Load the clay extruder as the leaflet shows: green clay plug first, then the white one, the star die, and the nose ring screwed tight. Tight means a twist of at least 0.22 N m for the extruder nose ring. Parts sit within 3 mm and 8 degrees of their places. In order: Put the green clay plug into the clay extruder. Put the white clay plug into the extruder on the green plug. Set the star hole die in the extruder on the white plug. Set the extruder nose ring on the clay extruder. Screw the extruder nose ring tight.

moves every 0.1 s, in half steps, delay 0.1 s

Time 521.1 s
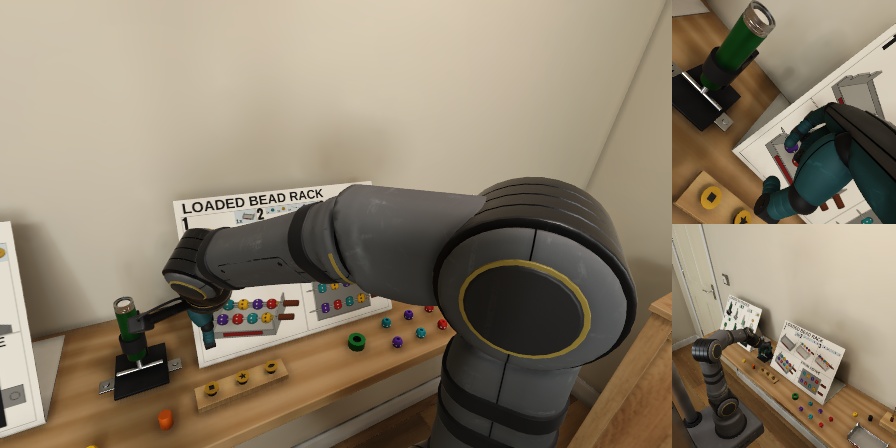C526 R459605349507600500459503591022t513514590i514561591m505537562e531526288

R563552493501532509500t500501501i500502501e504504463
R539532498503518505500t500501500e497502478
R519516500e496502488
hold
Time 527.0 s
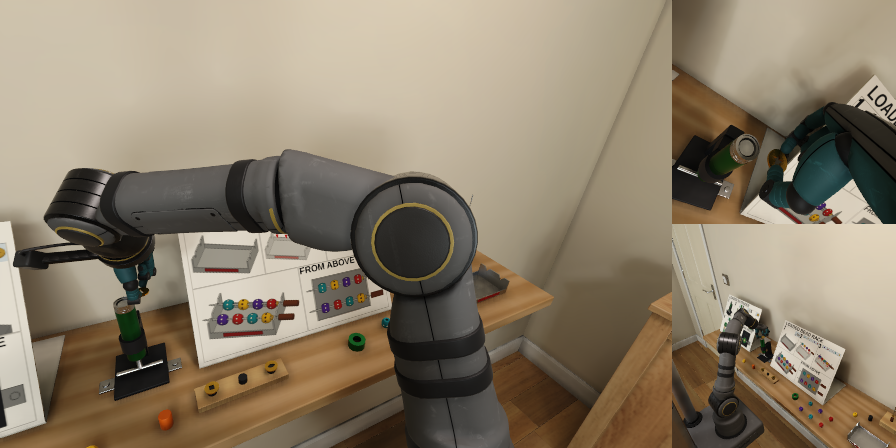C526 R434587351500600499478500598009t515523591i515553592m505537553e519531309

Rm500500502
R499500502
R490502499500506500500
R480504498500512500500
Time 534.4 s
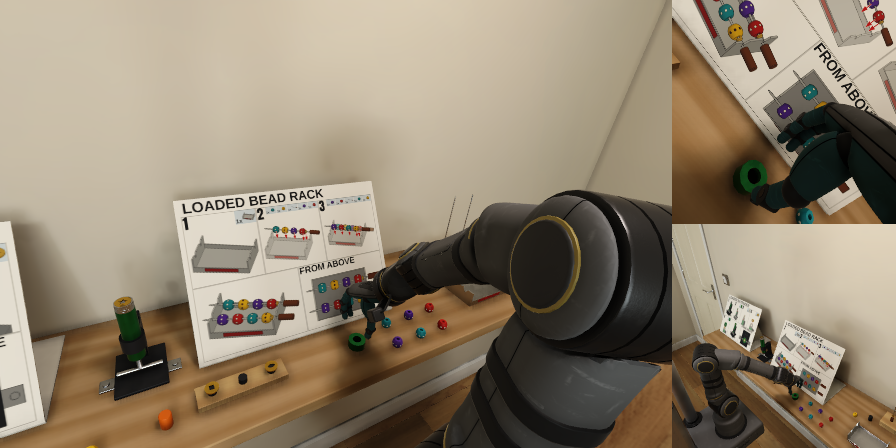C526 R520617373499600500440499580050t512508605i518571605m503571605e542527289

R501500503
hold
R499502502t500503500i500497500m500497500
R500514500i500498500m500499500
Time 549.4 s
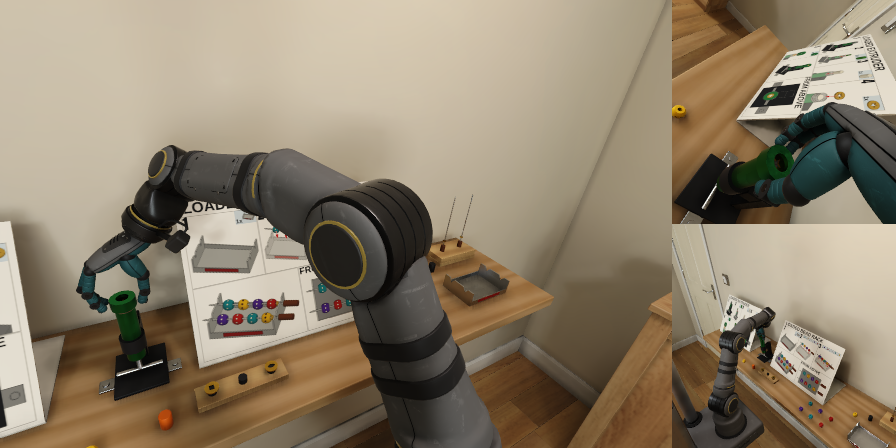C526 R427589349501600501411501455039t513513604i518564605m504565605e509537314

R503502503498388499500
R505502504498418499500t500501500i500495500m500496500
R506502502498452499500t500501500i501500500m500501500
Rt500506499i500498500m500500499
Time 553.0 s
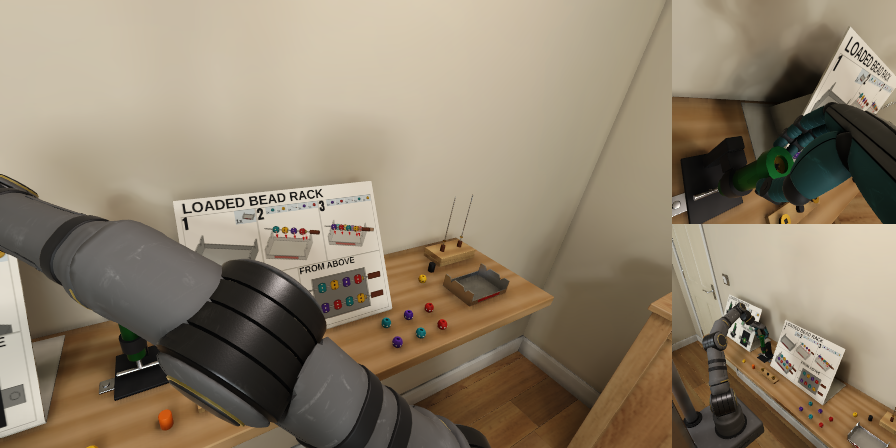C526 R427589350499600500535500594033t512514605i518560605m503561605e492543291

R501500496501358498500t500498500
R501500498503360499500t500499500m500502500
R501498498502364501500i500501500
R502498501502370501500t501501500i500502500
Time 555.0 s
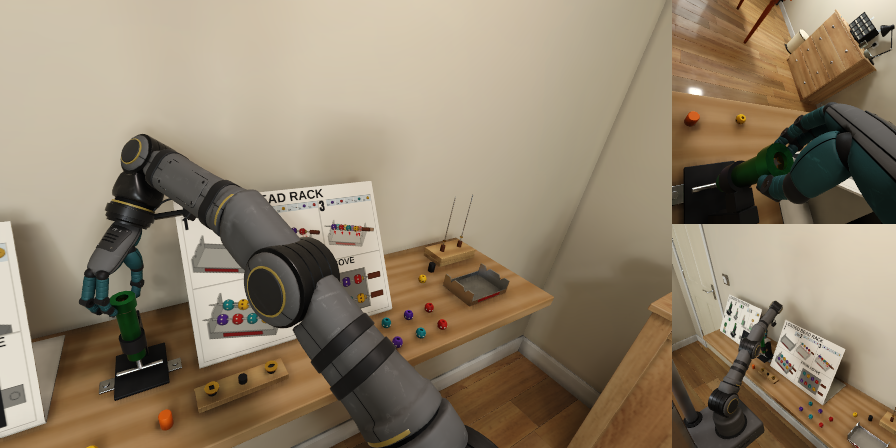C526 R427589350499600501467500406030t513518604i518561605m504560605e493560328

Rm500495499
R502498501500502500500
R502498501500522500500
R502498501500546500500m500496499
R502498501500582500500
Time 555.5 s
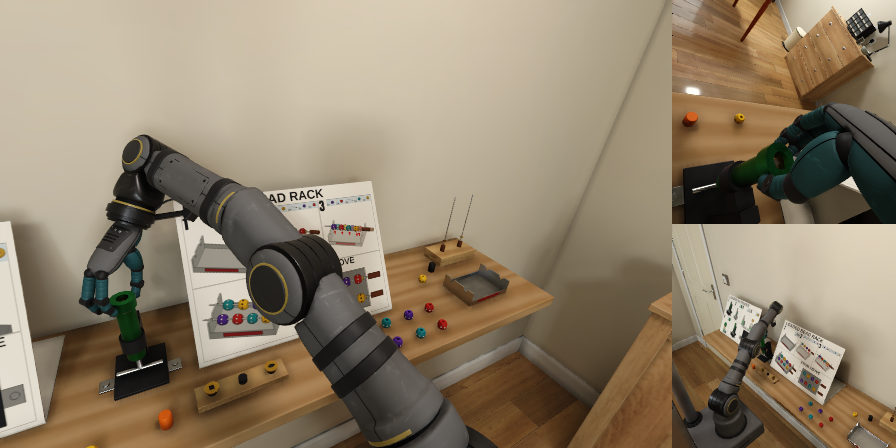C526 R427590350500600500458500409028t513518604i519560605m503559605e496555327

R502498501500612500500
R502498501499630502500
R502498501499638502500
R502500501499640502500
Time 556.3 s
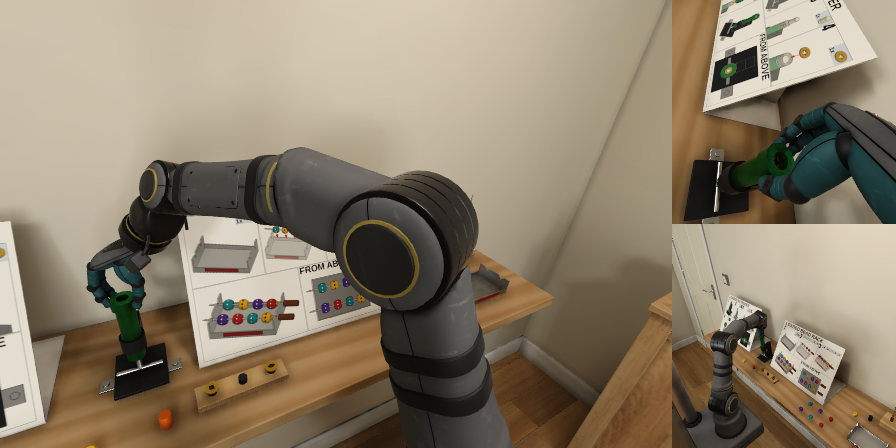C526 R427590350501600500403501524028t512519604i519560605m503559605e516531305

R497498501501626503500
R497498501502630501500
R497498503502634501500
R499498504504638499500e407540463
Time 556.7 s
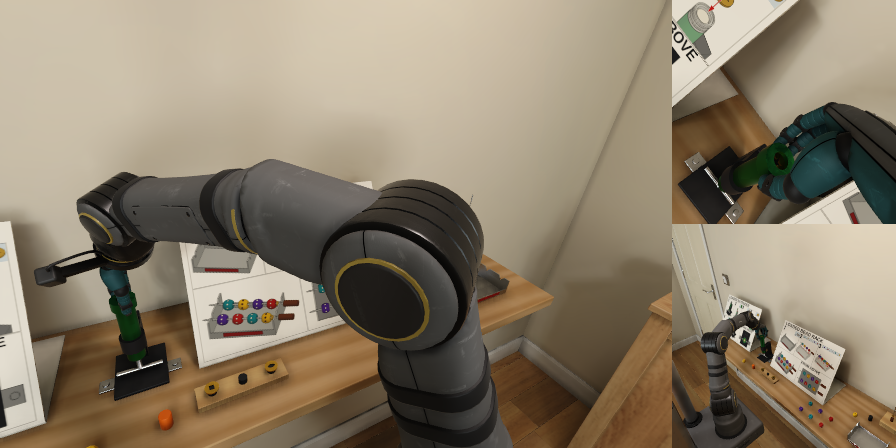C526 R427590350500600498444502583028t512519604i519560605m503559605e514530295

R499498504504640499500
R499498504504642499500
R499498504503642499500
R499498502501628498500t504514497i498492499m501497499
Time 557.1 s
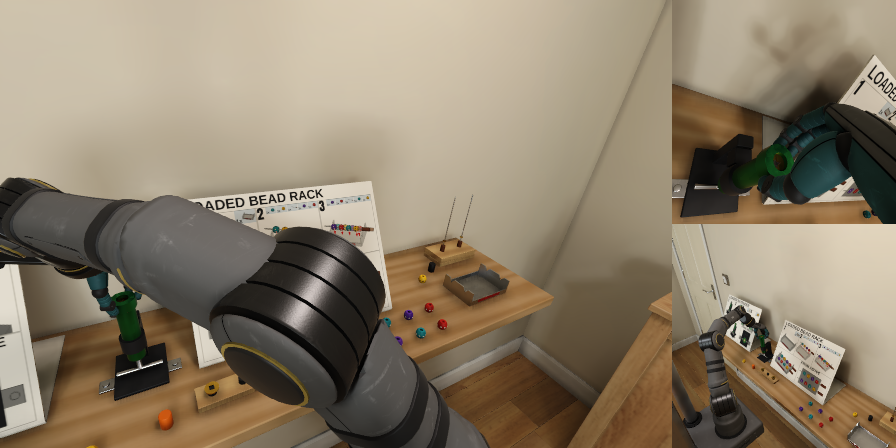C526 R427590350499600499521501598028t512518604i518559605m503559605e498538290

R499500502501604498500i499493499
R502500501501556498500t503507499i500497499m500498499
R502500501501502498500t500499500i501500500m500499500
R500500500501446498500i501501500m500501500
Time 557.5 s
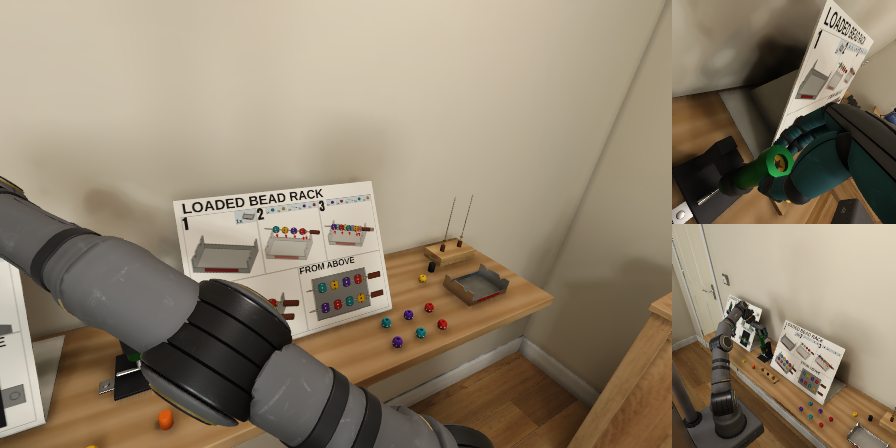C526 R427590350499600501568500574029t511517604i518560605m503559605e483553297

R500498500501402498500t501499500i500502500m500502500
R500500500501376498500t501498500i500503500m500502500
R503500499501364498500t500497500i500503500m500503500
R503500499501360498500
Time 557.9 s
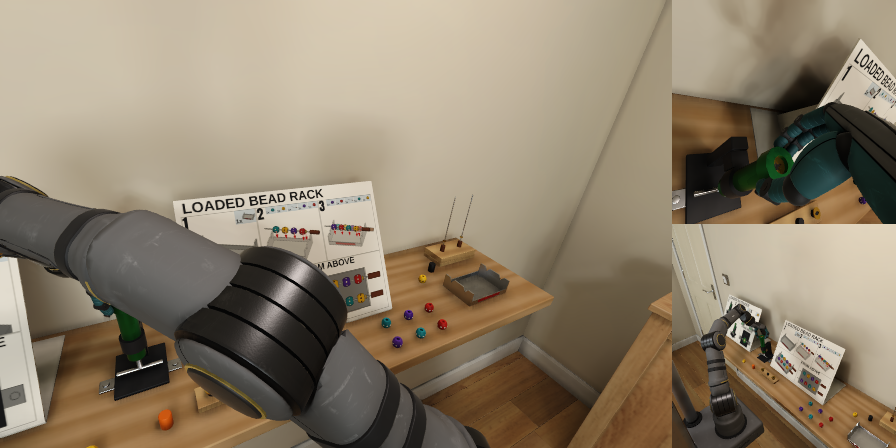C526 R427590350499600500521500598035t512514604i518562605m503561605e493542291

R501500496503358499500t499498500
R501498498503362499500t500499500m500502500
R501498498502366501500t500501500i500501500
R502498501502370501500t501501500e549488544
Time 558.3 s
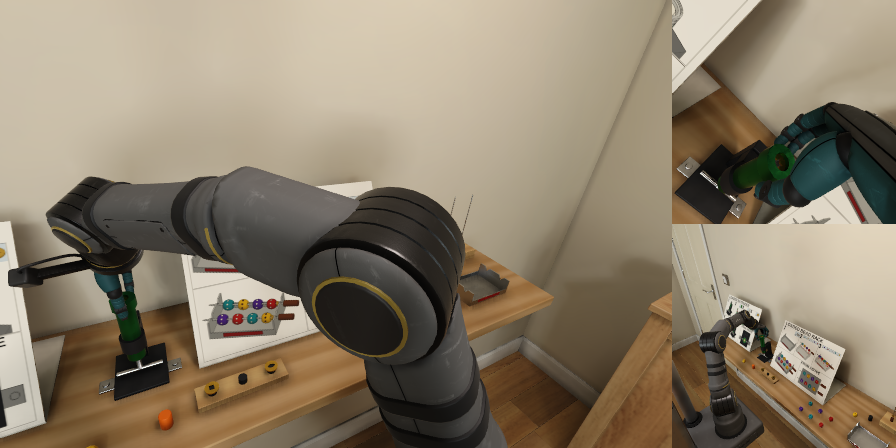C526 R427590350501600499445501583039t512512604i518563605m503564605e511531293

R503496503502372501500i499501500
R503496505501372503500i499501500e510508564
R501496504499366502500
R499496504497362501500
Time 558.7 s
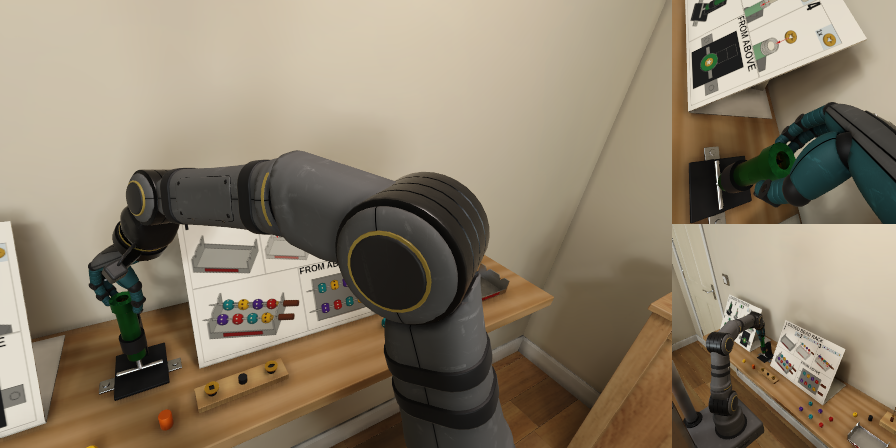C526 R427590349502600501403501525039t512513604i518564605m503565605e517530301

R499496504497358501500
R499498502497358503500
R501498503497358503500
R503500503497364501500t500504500i500497500m500496500
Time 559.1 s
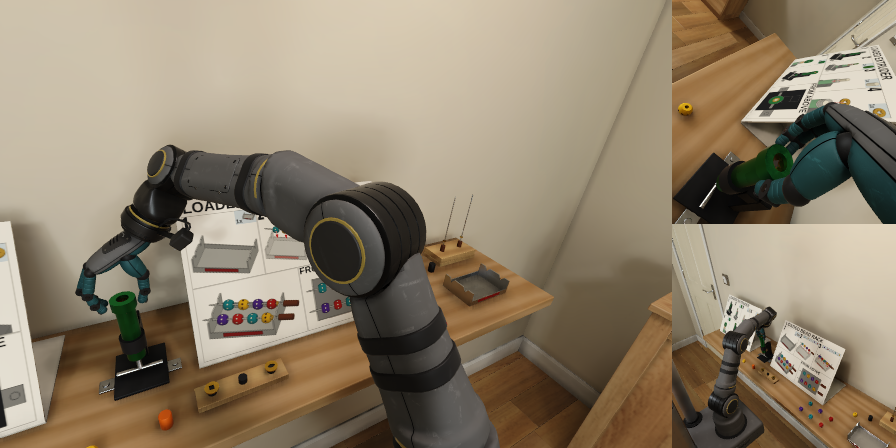C526 R427590349501600502415501448039t512513604i517565605m503565605e510537315

R505500504498384499500t500505500i500496500m500495500
R505502504498414499500t500505500i500496500
R506502502498448499500t500501500i500501500m501500500
Rt500505499i500498500m501500500
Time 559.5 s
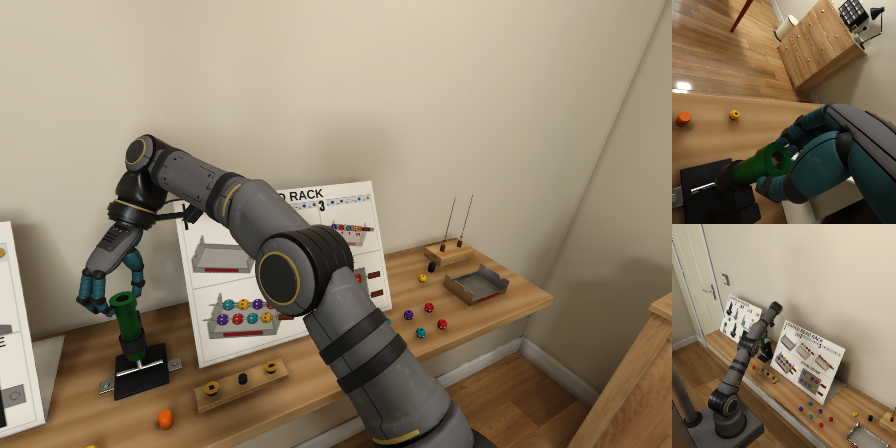C526 R426589350499600501462501408032t513517605i517561605m503560605e497555327

Rt501510498i500494499m500498499
Rt501513497i500492498m500497499
Rm500497499
Rt501513497i500491498m500496499
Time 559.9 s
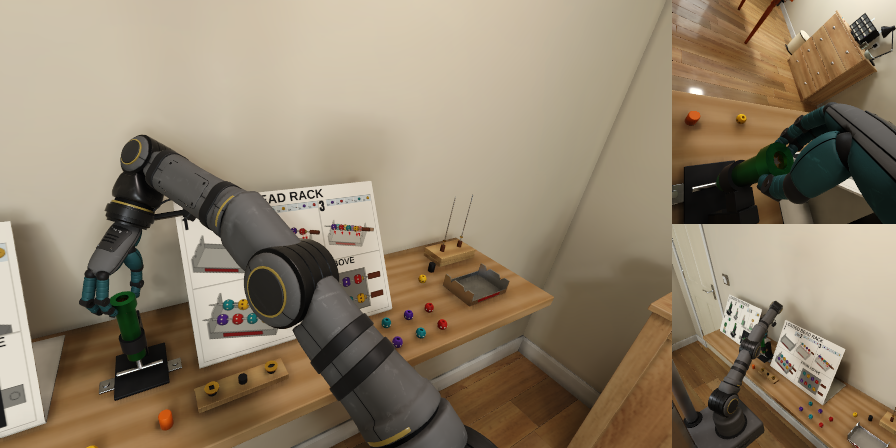C526 R427590350499600501468500405029t513519604i518561605m504560605e493560329

R502498501498516499500
R502498501498538499500
R502498501500574500500
R503498499500604500500
R503498499500626500500
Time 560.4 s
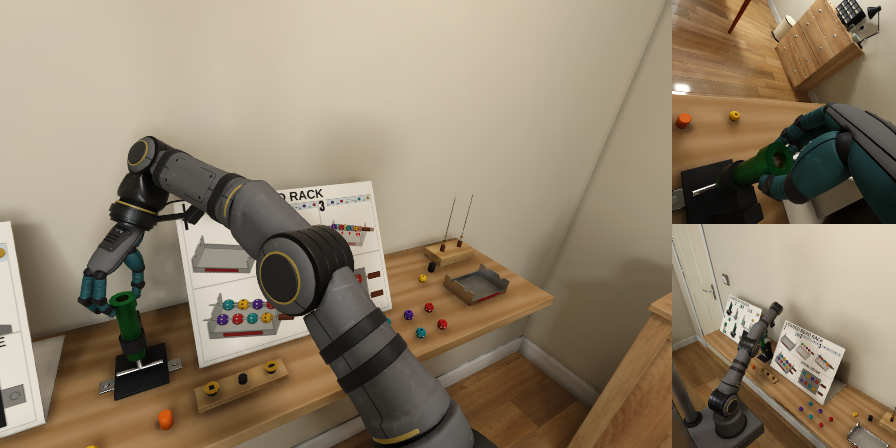C526 R427590350500600500451500413028t512519604i518560605m503559604e498552327

R503498499499636502500
R500498500499640502500
R500498500501640503500
R500498500501636503500t504513498
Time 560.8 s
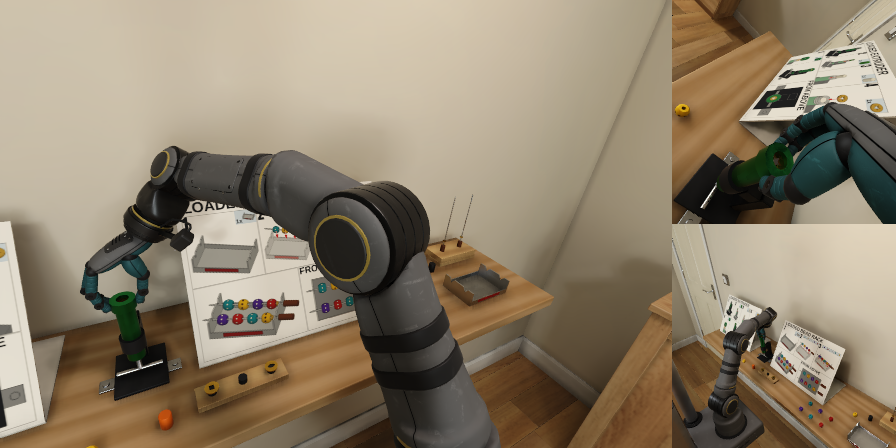C526 R427590350501600500405501469028t511519604i518560605m503559604e512535313

R500498500501632503500e519474422
R498500499499628502500e497488432
R498498499499626502500
R497498501501628503500e459508451
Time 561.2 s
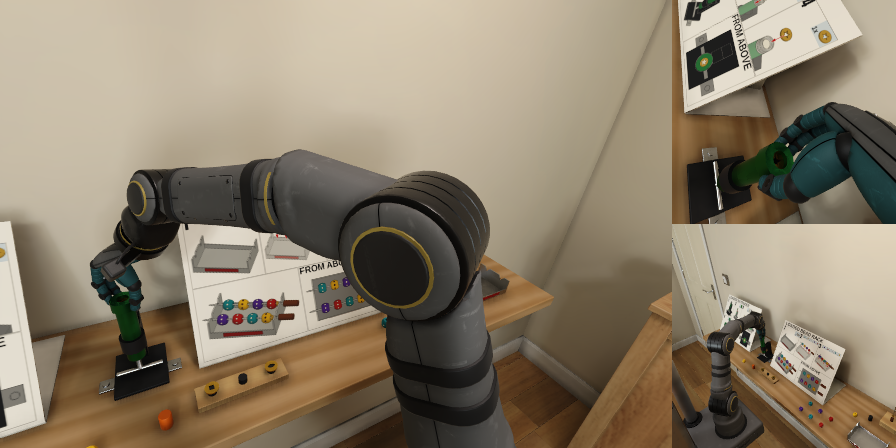C526 R427590350501600499411501545028t512519604i518560605m503559604e517530300

R497498503504634501500
R497498503504638499500
R497498503504640499500
R497498503504642499500
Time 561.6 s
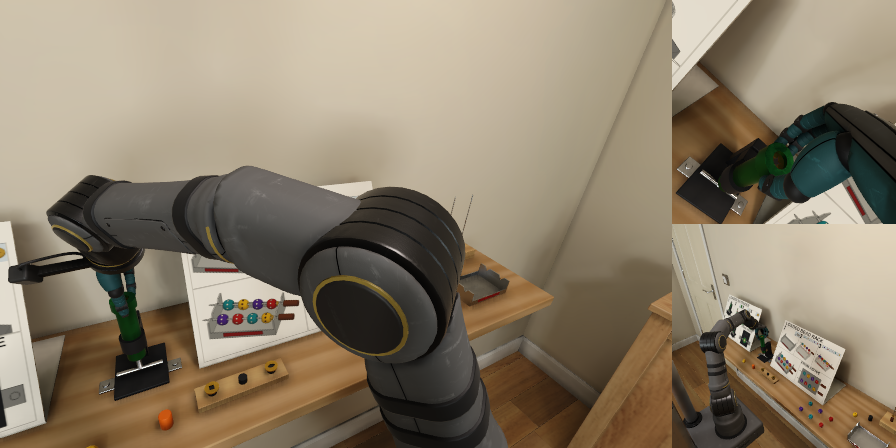C526 R427590350500600498465502594028t512519604i518560605m503559604e509532293

R497498503504642499500t505514497i499493499
R499498504503632499500
R499500504501610498500
R499500502501572498500t503509498i500496499m500498500
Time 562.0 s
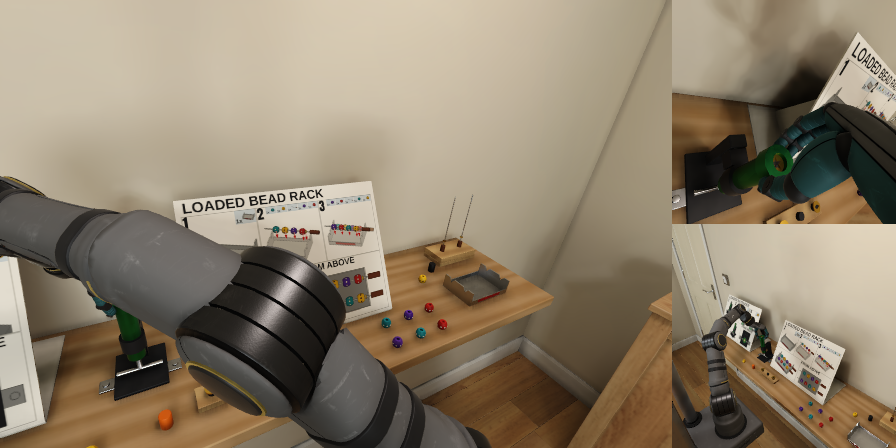C526 R427590350499600500543501590029t511518605i517559605m503559604e490545293

R499500502501516498500t501501500i500499500m500499500
R499500502501460498500t501499500i500501500m500501500
R499500502501406498500t501499500i500502500
R500500500501372498500t501498500i500502500m500502500
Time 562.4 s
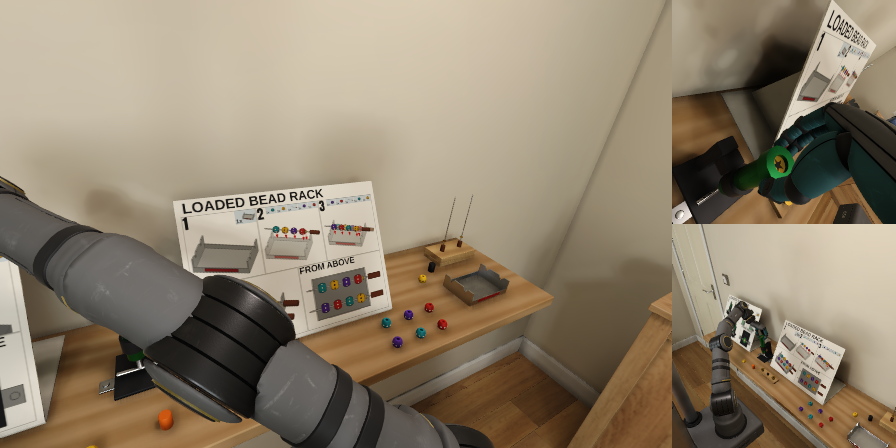C526 R427590350499600500562500579031t510516605i517560605m503560605e484551296

R503500499501354498500t500498500i500503500m500503500
R503500497501348498500t500497500
R501500496502348501500
R501498496502350501500m500501500
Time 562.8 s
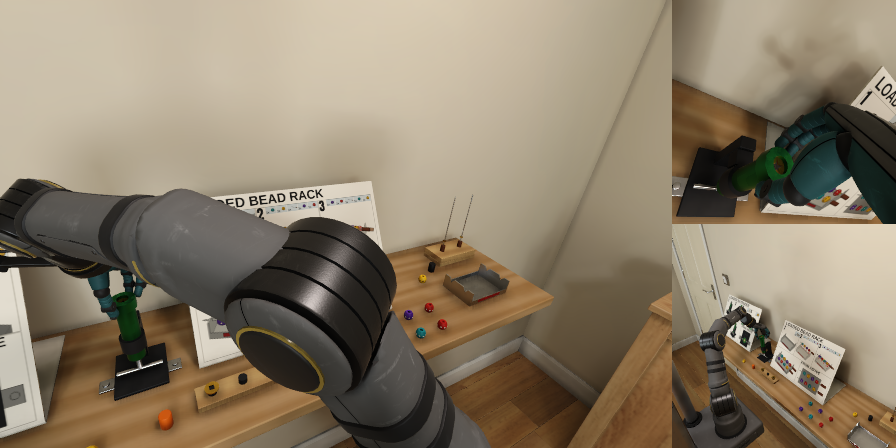C526 R427590350500600499490501599037t511513605i517563605m503563605e503535292

R503496499502358501500t501500500i500501500m500501500
R502496501502366501500t501501500m500502500e545490549
R501496503501368503500i500501500
R501496504501366503500t501501500
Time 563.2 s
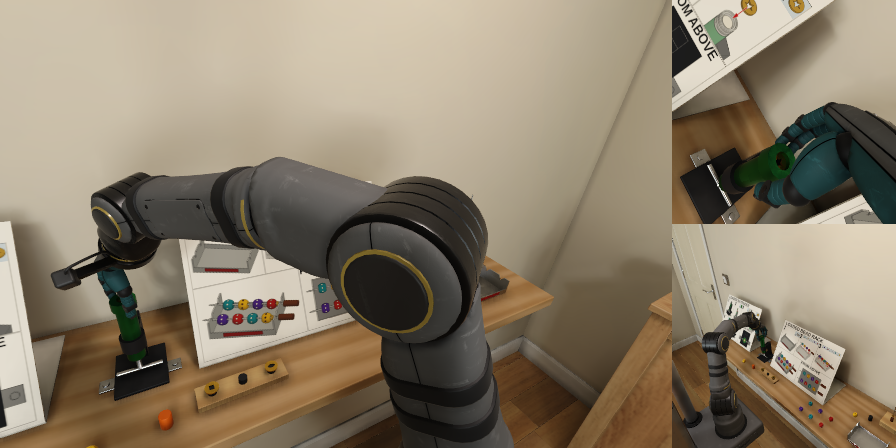C526 R427590349502600500420502560039t512512605i517564605m503564605e516530297

R501496504499360502500e479526582
R499496504499352502500
R499496502497348503500t500501500
R501496503495346503500t500502500i500499500m500499500
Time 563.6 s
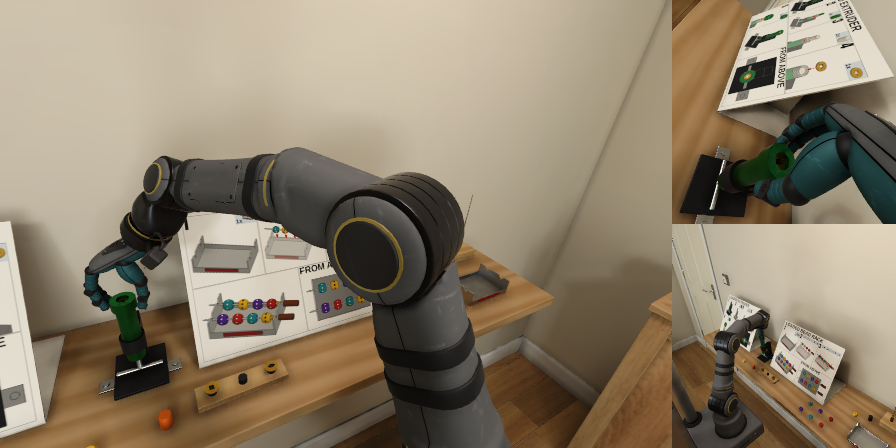C526 R427590349502600502401502486039t513513605i517564605m503565605e514533309

R503498503496364501500t500506500i500495500m500496500
R505502504496390501500
R505502504497444501500t500500499i500496500m500496500
R504502501498502499500t500502499i500499500m500501500
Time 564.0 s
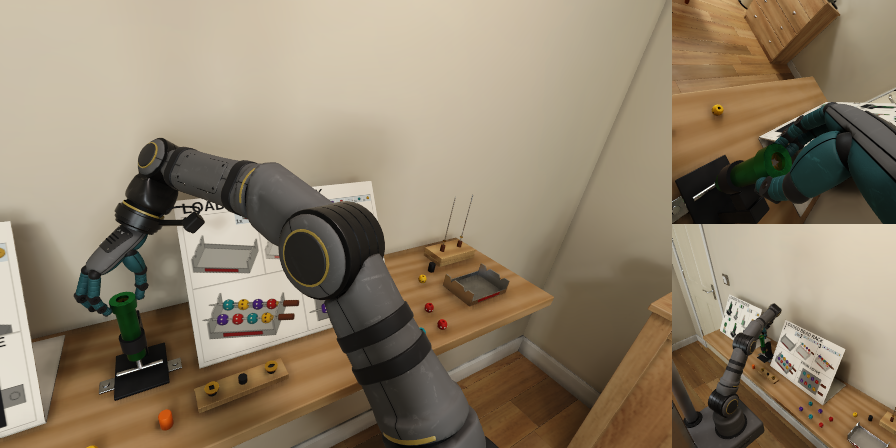C526 R427590350500600501441501419033t513516605i517561605m503562605e502547325

R504500501498564499500t500508499i500496499m501500500
R502498501500610500500t501513498i500493498m500498499
R502498501499636502500t502514497i500491498
R502498501499648502500t503514497i500491498m500496499
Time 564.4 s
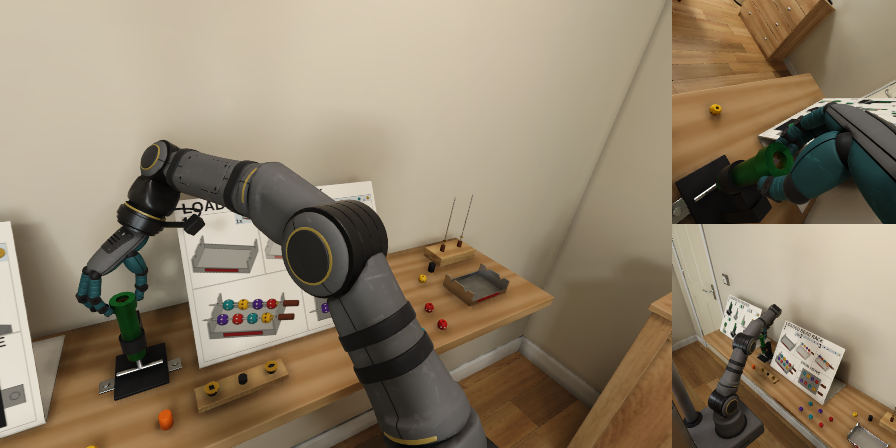C526 R427590350500600501426501433030t512518604i518560605m504561605e506543322

R502498501499648502500
R500498500499644502500
R500498500501636504500e520476420
R498496499501628504500
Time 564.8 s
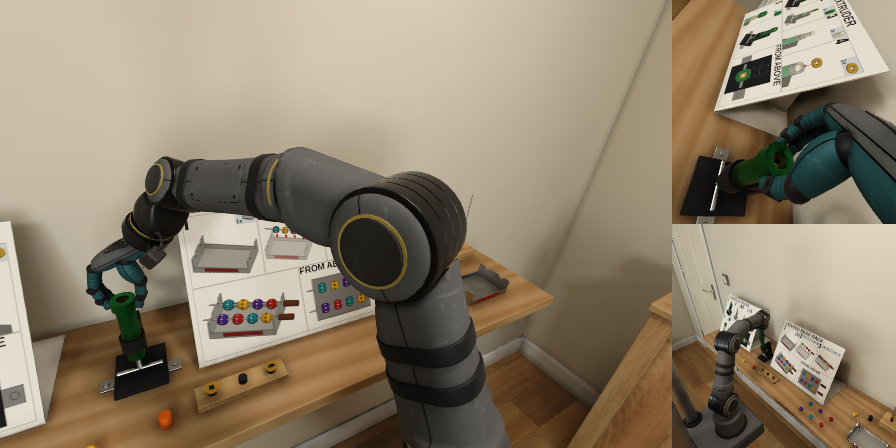C526 R427590350502600500401502510028t511519604i518560605m503559604e516531306

R498496499501622503500
R497498501501628503500
R497498501502638501500t505513497
R497496503504630501500
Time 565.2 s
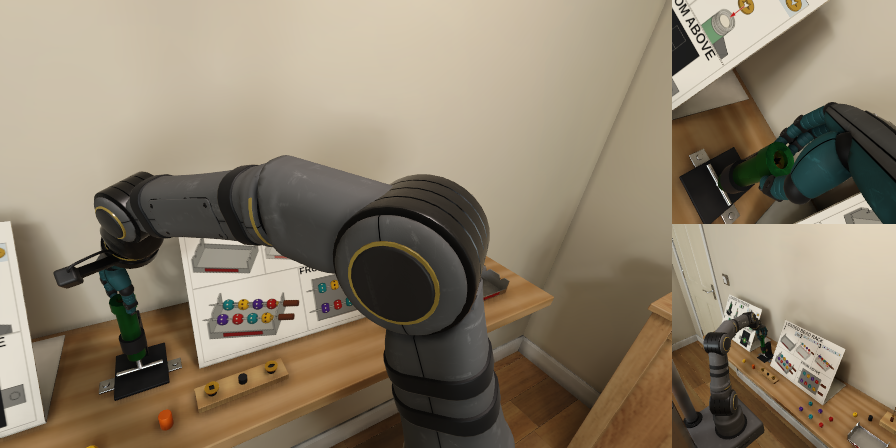C526 R427590350501600498432502574028t511519604i518560605m503559604e515530297

R497496503504610501500t505511498i499492499m500498500
R497496503504572501500t502505500i500497500m500499500
Rt500501500i500501500m500501500
Rt501500500i500502500m500502500
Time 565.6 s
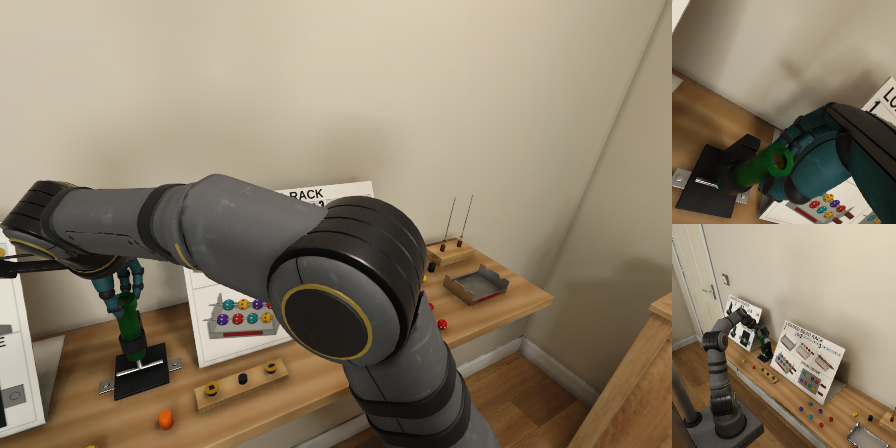C526 R427590350499600499491501600029t510518604i518560605m503559605e505534295

Rt501499500i500503500m500502500
R499500502501502498500t502499500i500503500m500503500
Rt501499500
hold
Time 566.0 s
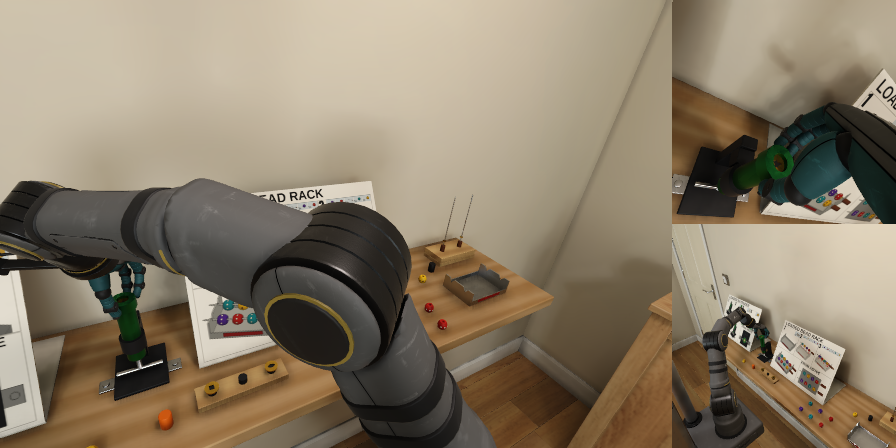C526 R427590350499600500497500600034t510515604i518563605m503562605e503535295

hold
R502498501500482500500
R504498501500460500500
R504498501500428500500
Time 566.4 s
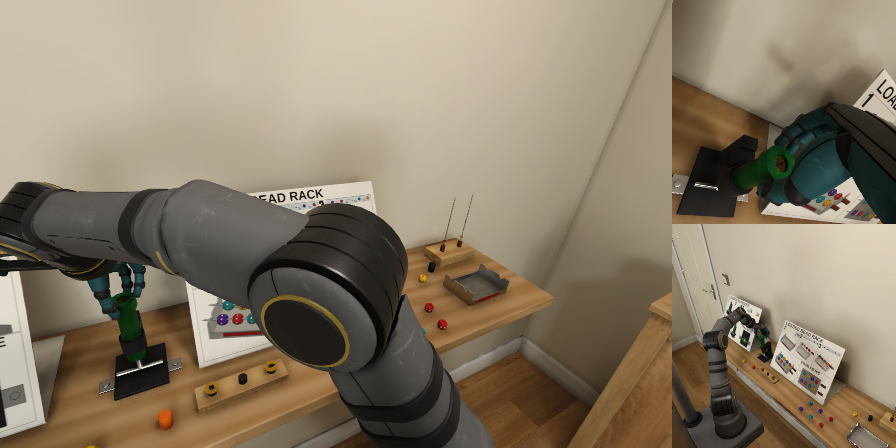C526 R426590350500600500495500600036t511515604i518564605m503563605e503535295

R504498501500408500500
R504498501500410500500t501499500
R502498501501426503500t502504500i500497500m500498501
R502496501501454503500t502509500i500492500m500493501
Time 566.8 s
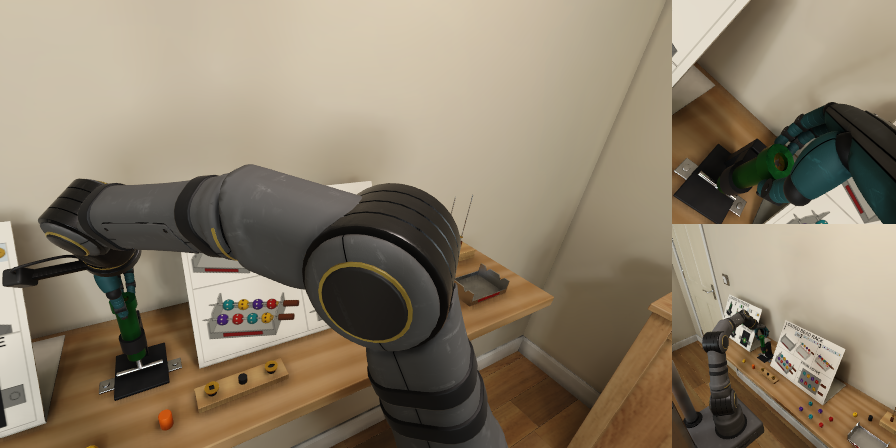C526 R427590350501600500452500588036t511515604i518564605m503563605e512531296

Rt501504500i500496500m500497500
R501498503500492500500t501508498i499496499
Rt502519495i499490497m500497498
Rt503528490i499483495m500493497
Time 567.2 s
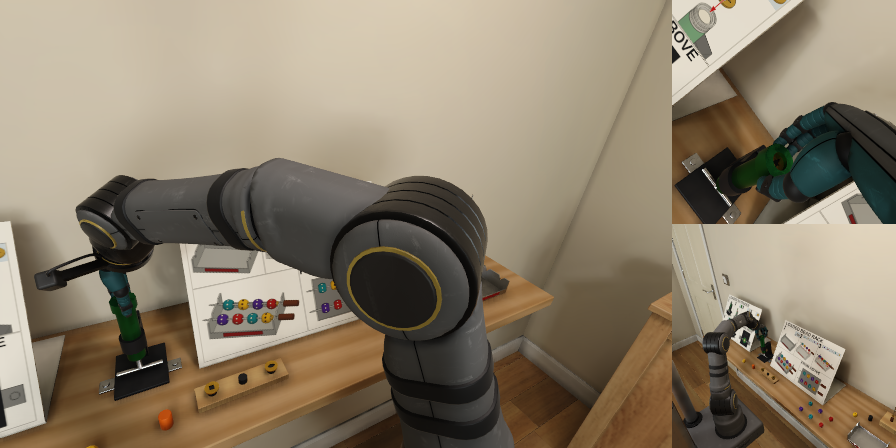C526 R427590350500600501435499576030t513517605i518560606m503560605e516530297

R501498503498502499500t502527491
R501498503500516500500t502528490i499482494m501492497
R501498504500530500500m501492498
R501498504500542500500
